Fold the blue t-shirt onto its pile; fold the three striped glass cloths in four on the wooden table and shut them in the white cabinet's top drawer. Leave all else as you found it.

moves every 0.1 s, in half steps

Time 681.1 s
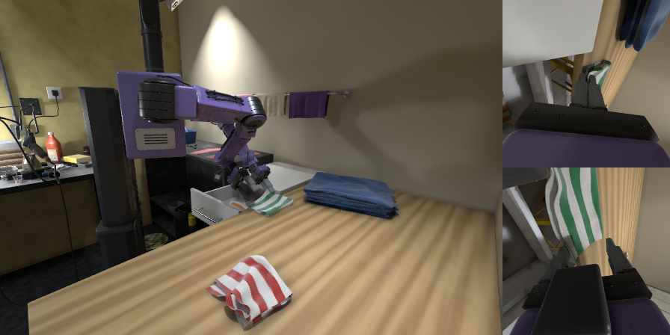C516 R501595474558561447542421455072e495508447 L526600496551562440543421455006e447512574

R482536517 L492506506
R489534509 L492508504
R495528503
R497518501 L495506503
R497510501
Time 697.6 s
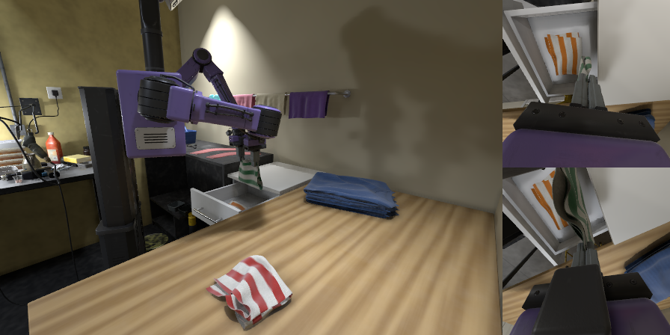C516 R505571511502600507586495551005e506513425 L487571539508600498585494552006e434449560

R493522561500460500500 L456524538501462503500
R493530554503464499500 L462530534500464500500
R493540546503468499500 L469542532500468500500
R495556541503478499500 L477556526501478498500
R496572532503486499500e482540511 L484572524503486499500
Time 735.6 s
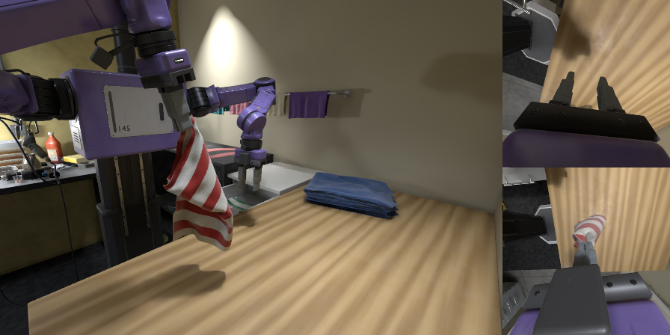C516 R467514362518596523580500440002e378488333 L499569428496600494587501450044e513485511

R497498506493458501500e534510509 L506500492483506511500
R497498506493456501500 L504500490481506512500
R497500506493456501500 L502500490480506511500
R497500506494456503500 L500502489480506511500
R497498506493458501500 L500502489480506511500
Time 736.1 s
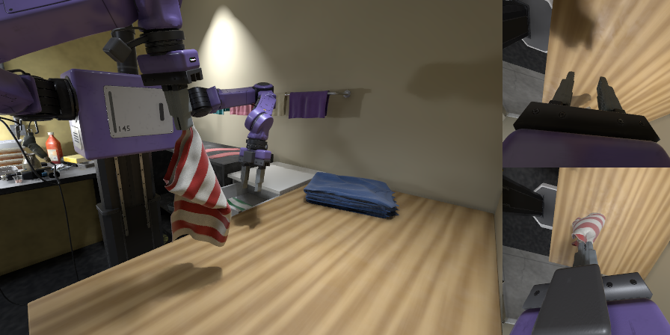C516 R467513363509597522595498468002e383488335 L500569426487597481584501446044e511490518

R497498506491456503500 L500500489481506512500
R497498506491456503500 L500500489481506512500
R497500506493456504500 L502500487483506511500
R497498506494458503500e529504513 L500500489483506511500
R497500506494458500500 L499500487481506512500
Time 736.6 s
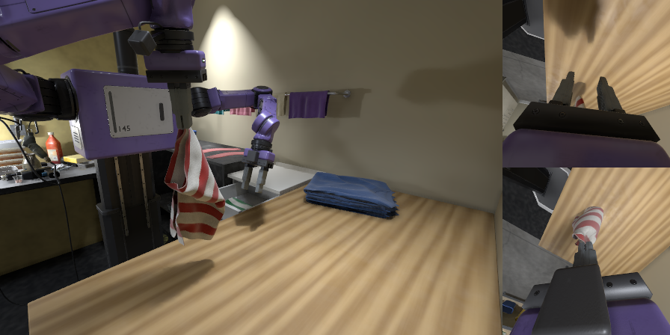C516 R467513364501598519600500497002e388487337 L500569423479593471582501443044e510493521

R497498506494456500500 L499500487481504512500
R497500506496456499500 L497500486480502514500
R497498506496456499500 L497500486480502514500
R497500506494456497500e517498509 L499500484480502514500
R497498506494456497500 L496500484480502514500
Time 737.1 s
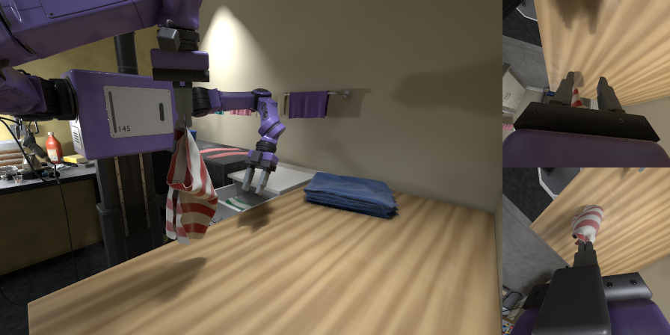C516 R467512364496599516596499529002e391487339 L501569420469586459580501440044e509496524

R496498504494456497500e514492509 L493498481480502514500
R496498504497458497500e510492507 L493498481480500514500
R496498504497456497500 L492498480480502514500
R497498506497456497500e511488509 L492498480480500514500
R497500506496456499500 L490498481481502515500
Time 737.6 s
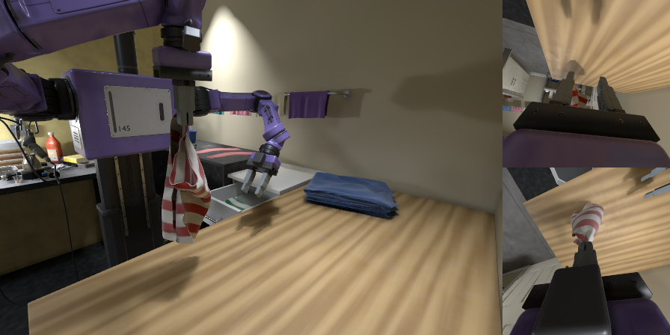C516 R466512365494599510580499560002e392484340 L500568415459574447579500439044e509498524

R497500506496458499500e511490509 L492498480481502515500
R496498507496456499500 L492498480481502515500
R497498506496456496500e508496506 L490498481481502512500
R497498506497456497500 L490498481481500512500
R497498506497456497500e508496506 L490498481483500514500
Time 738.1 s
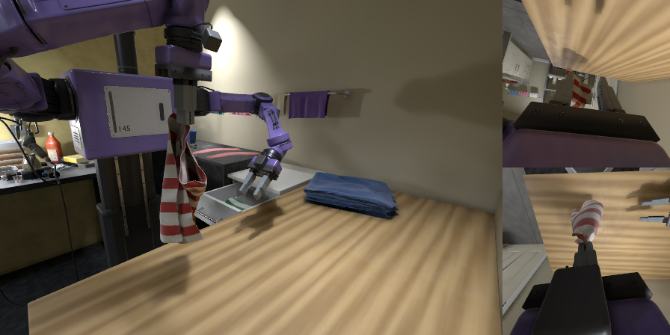C516 R466511366493600505556500583002e392482340 L498568410452562438579500438044e510500522

R496498507499456499500e510492507 L490498481483500514500
R497498506500456497500e506492506 L490498481483502514500
R497498506500458497500 L490498481483500514500
R497498506500458497500 L490498481483500514500
R494500506500456497500e508502503 L490498481484500512500
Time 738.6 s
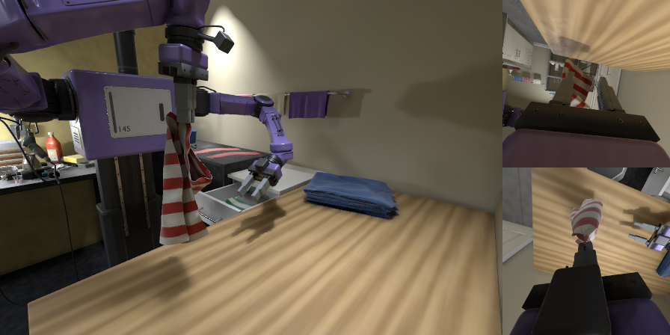C516 R466511367493600503531500595002e392481341 L497567407446550433578501438044e511504520

R496500507499456499500 L492498480483500511500
R496498507499456499500 L490500481483502511500
R496498507499456499500e510502504 L490500481483500514500
R496498507501456499500e508504503 L488498481483502514500
R497498506501458499500 L490498481483500514500
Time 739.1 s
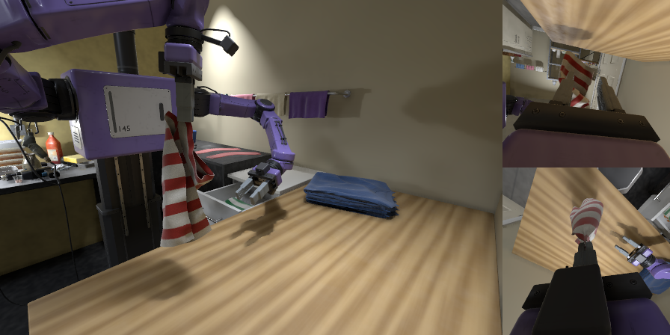C516 R466510368494600500495500600002e392480341 L495567402441535427578500437044e512508516

R496500504501464499500 L490498484486500511500
R496500504499472499500 L492500489489500508500
R497500503499482499500 L496500493
hold
L497500500
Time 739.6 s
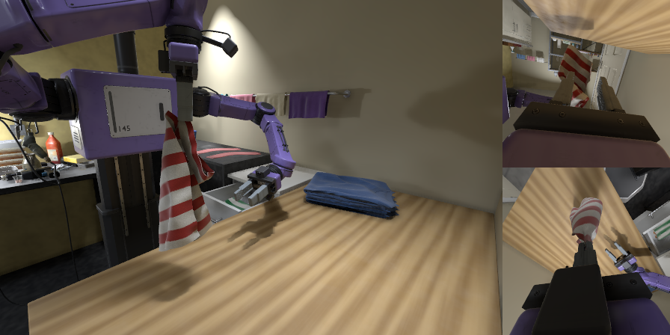C516 R466510368495600499476500597002e393481341 L494566399439526425577500437044e512511514

hold
hold
hold
hold
L493500501
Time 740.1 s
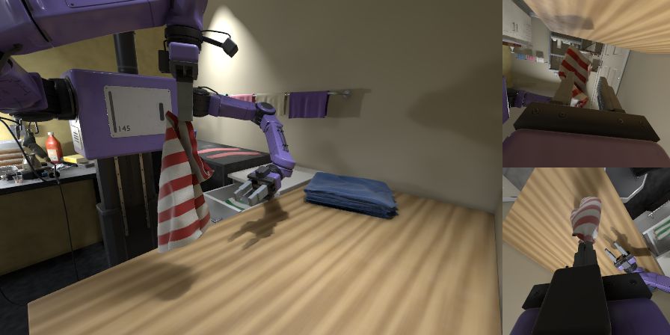C516 R466510368495600499476500597002e393481341 L494566399439526425577500437044e512511514

hold
hold
hold
hold
hold
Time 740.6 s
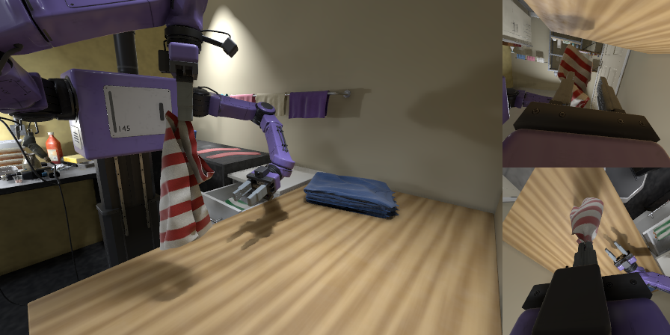C516 R466510368495600499476500597002e393481341 L493566399439526425577500437044e512511514

hold
hold
hold
hold
hold
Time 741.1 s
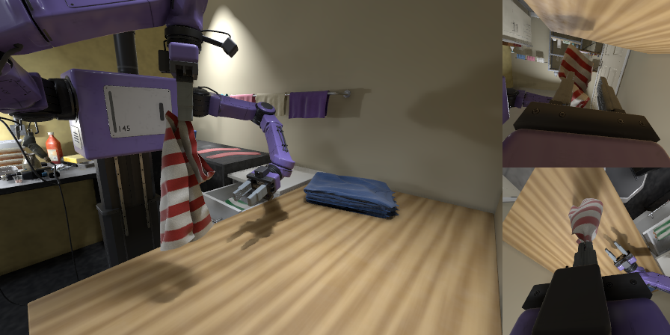C516 R466510368495600499476500597002e393481341 L493566399439526425577500437044e512511514

hold
hold
hold
hold
hold
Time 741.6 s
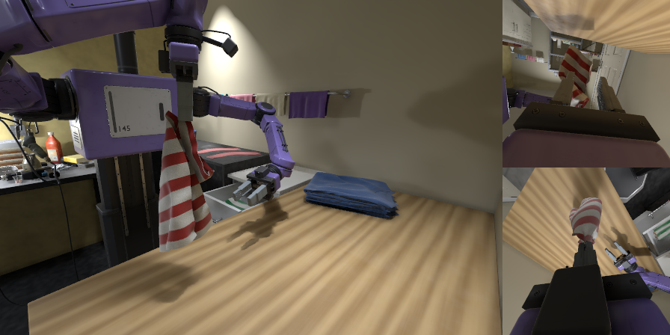C516 R466510368495600499476500597002e393481341 L493566399439526425577500437044e512511514

hold
hold
hold
hold
hold
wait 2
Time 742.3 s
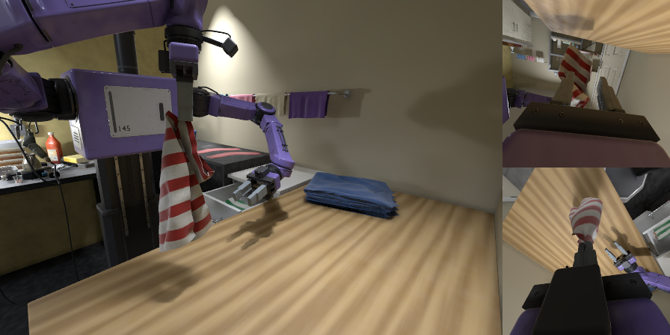C516 R466510368495600499476500597002e393481341 L493566399439526425577500437044e512511514

hold
hold
hold
hold
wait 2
L495498489500500500488
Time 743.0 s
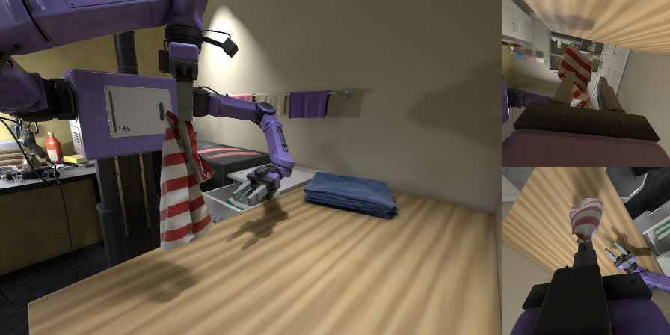C516 R466510368495600499476500597002e393481341 L493566399439526425577500437044e512511514

L492494474
L485490453500502500500
L481490440
L473492432500504500500
L469494430
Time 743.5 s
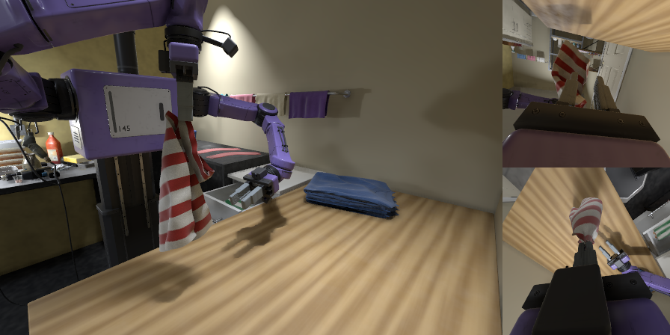C516 R466510368495600499476500597002e393481341 L490565388437526426576500435032e514512506

L463496430500504500500
L459498434
L454504436
L450510440
L450518443
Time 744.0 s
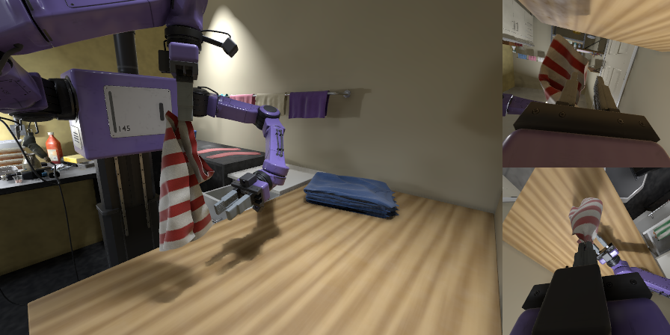C516 R466510368495600499476500597002e393481341 L481565373436526427575500434032e515514492

L450522445
L457520455
L465518467
L479510481
L490506493
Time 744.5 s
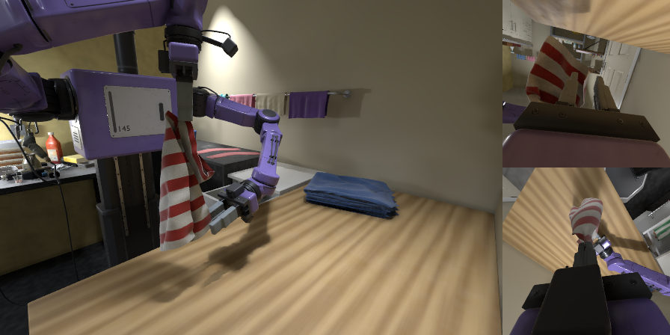C516 R466510368495600499476500597002e393481341 L474568365436526427575500434032e514518483

hold
hold
hold
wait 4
L497500503500500500468
hold
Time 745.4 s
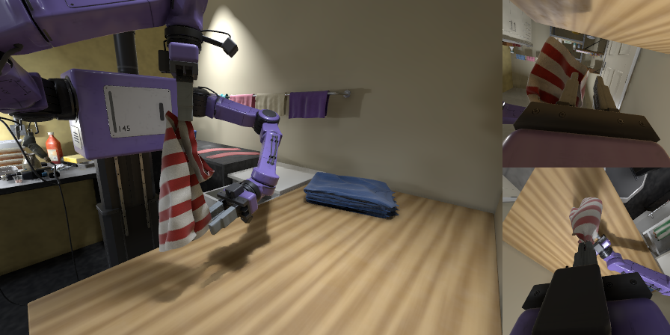C516 R466510368495600499476500597002e393481341 L474569365436526427575500434015e514518482

hold
hold
hold
hold
hold
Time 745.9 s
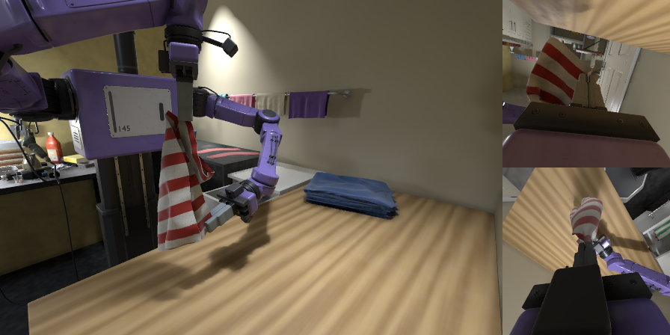C516 R466510368495600499476500597002e393481341 L474568365436526427575500434005e514518482

hold
hold
hold
hold
hold
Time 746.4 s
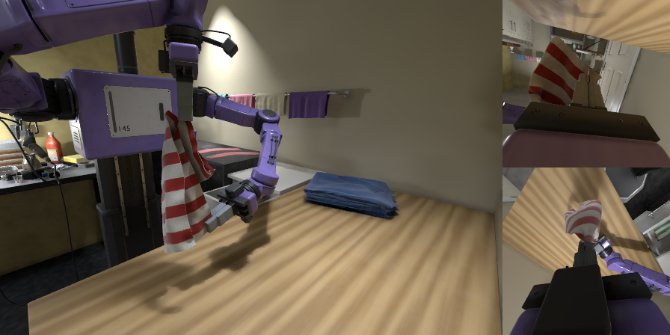C516 R466510368495600499476500597002e393481341 L474568365436526427575500434005e514518482

hold
hold
hold
hold
hold
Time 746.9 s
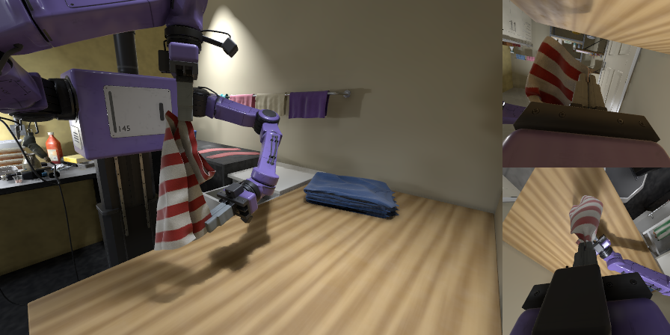C516 R466510368495600499476500597002e393481341 L474568365436526427575500434005e514518482

hold
hold
hold
hold
hold
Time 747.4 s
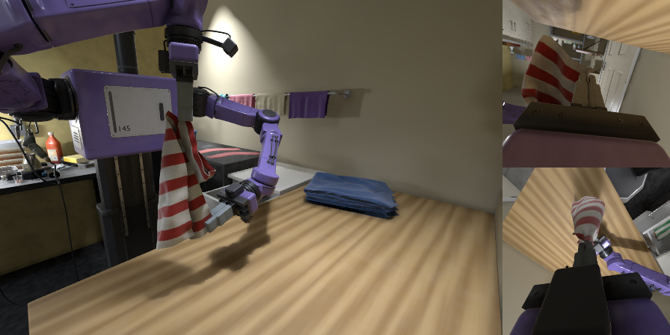C516 R466510368495600499476500597002e393481341 L474568365436526427575500434005e514518482

hold
hold
hold
hold
hold
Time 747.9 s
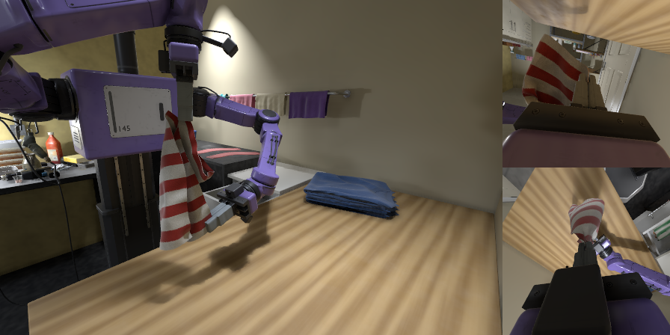C516 R466510368495600499476500597002e393481341 L474568365436526427575500434005e514518482

hold
hold
hold
hold
hold
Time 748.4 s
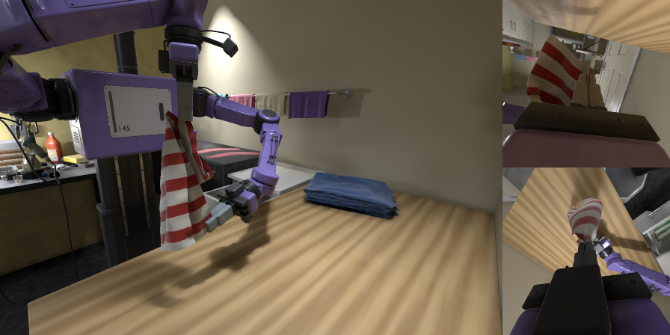C516 R466510368495600499476500597002e393481341 L474568365436526427575500434005e514518482

hold
hold
hold
hold
hold
